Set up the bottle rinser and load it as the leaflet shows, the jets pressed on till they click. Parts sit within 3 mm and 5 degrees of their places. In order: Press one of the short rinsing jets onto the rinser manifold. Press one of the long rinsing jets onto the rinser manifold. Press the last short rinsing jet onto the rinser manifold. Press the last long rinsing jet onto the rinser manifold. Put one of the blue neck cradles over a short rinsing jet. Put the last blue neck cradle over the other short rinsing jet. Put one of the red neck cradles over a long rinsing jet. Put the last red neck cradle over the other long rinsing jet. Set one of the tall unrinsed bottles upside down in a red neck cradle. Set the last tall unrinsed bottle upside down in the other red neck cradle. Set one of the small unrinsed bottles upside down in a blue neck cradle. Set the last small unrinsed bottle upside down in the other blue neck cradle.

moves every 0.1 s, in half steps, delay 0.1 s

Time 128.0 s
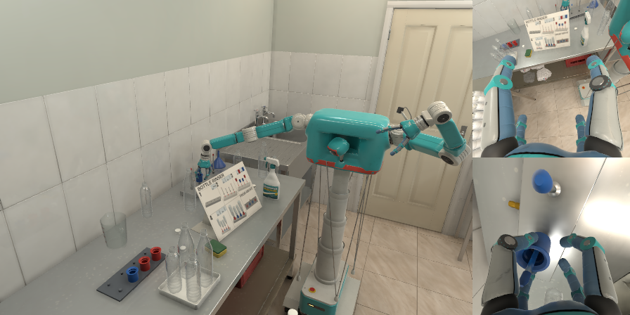C523 R445738734486599499556507417050t500464623i528500621m500527622r463500623e523666740 L659617574431567528505466594126t500573623i573500623m500427623r427500623e740631585

R502518501t500503500m500505501r504499499
R505516498r505499499e494500458
R504508500t500507499i496500499m500496499r511499498e493498465
R504502500t500509498i493500498m500493498r513499497e496500483
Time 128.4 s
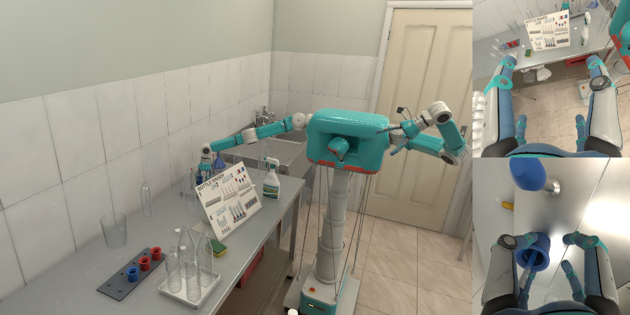C523 R446742734486599499556507417055t500463624i532500622m500532623r462500623e522667732 L659617574431567528505466594126t500573623i573500623m500427623r427500623e740631585

Ri494500499r512499498e499504497
Rt500507498i499500500m500499500r509499498
Rt500505499i503500501m500503501r507499499
R504500500t500503499i505500501m500505501r506499499e498502488
